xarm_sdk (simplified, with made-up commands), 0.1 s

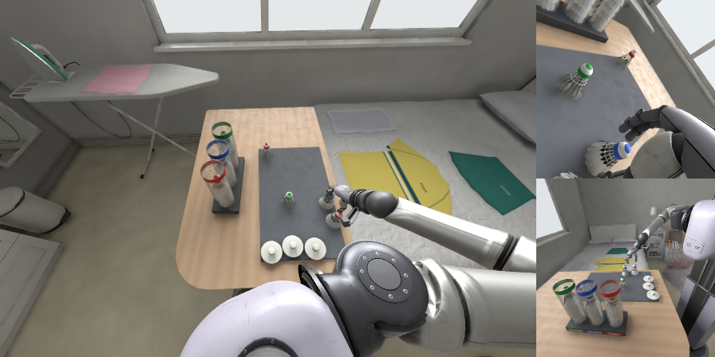R 285 -348 142, 0 0 -100, 100 1 0, 50, tips 13 8 105, 20 71 105, 5 71 105, -9 34 55. Base. Head -21 57. Camera 114 -27 735, 50 -19 -84, -36 -93 0
arm.set_servo_cartesian([285.3, -347.9, 141.8, 179.8, -0.1, 90.3])
arm.set_gripper_position(531)
arm.move_thumb(12.5, 7.8, 104.7)
arm.move_index(20.2, 71.0, 104.9)
arm.move_middle(5.0, 70.7, 105.1)
arm.move_ring(-8.6, 33.8, 55.2)
base.move(0.0, 0.0, 0.0)
head.move(-20.8, 57.4)

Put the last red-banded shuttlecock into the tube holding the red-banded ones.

arm.set_servo_cartesian([254.5, -371.8, 119.4, 179.9, 0.1, 89.6])
arm.set_gripper_position(534)
arm.move_thumb(12.6, 7.9, 104.7)
arm.move_middle(5.0, 70.7, 105.0)
arm.move_ring(-8.6, 33.8, 54.7)
base.move(-0.3, -0.2, 0.0)
